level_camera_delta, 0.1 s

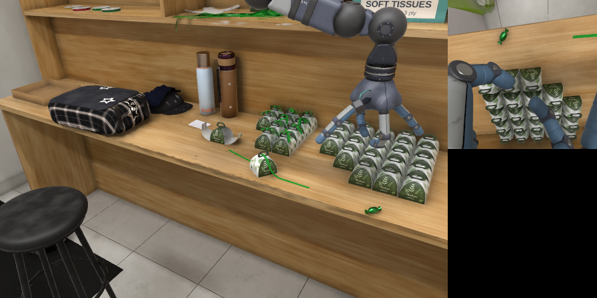R 311 386 724, 0 100 0, -8 0 100, 31, tips 0 -24 133, 114 0 129, 0 23 132, -114 0 129. Base. Camera 547, -2 47 88, 100 5 0

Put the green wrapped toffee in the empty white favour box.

R500500500500500500501t500500500i500500500m500500500r500500500 B532475500
